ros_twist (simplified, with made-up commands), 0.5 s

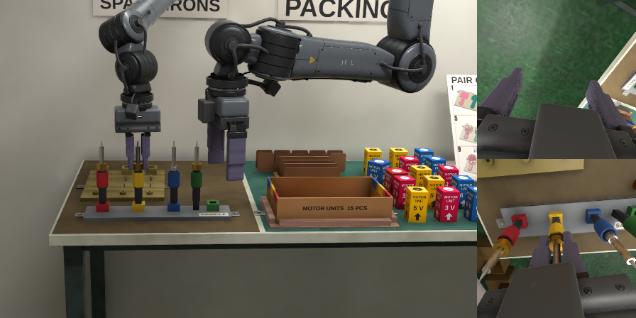R 468 -89 119, 0 0 -100, -99 12 0, 21. L 383 253 205, 0 0 -100, 0 -100 0, 94. Base. Camera 736 1310 528, -32 -91 -27, -94 33 3

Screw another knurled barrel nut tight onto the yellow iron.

right_twist: {linear: {x: 0.000, y: 0.000, z: 0.000}, angular: {x: -0.01, y: -0.01, z: -1.48}}
right_gripper: {position: 0.014}
left_twist: {linear: {x: 0.000, y: 0.000, z: 0.000}, angular: {x: 0.00, y: 0.00, z: 0.00}}
left_gripper: {position: 0.094}
cmd_vel: {linear: {x: 0.000, y: 0.000}, angular: {z: 0.000}}
